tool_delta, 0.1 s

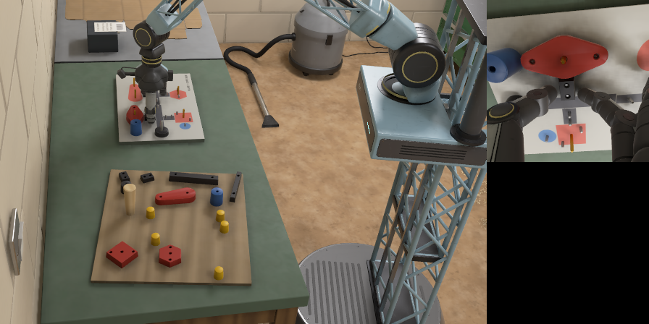R -194 1133 1702, 0 100 0, -5 0 100, 29, tips 0 -28 176, 30 114 166, 0 25 178, -30 114 166. Base. Camera 2031, 5 61 79, 100 -9 0

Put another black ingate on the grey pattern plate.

R500499496500500500501t500500499i500506495m500500499r500504497 B500500500
